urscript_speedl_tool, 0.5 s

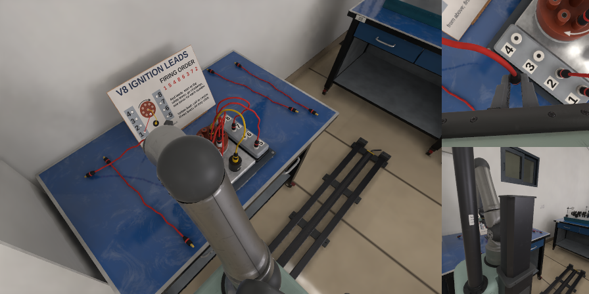R -169 808 501, 3 92 38, 100 -2 -4, 15. Base. Camera 1768, 0 82 57, 100 0 0

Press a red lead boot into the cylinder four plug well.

speedl(in_tool([0.101, 0.011, 0.130, -0.09, 0.39, 0.26]), a=5)
rq_move(254)
set_base([0.000, 0.000, 0.000])
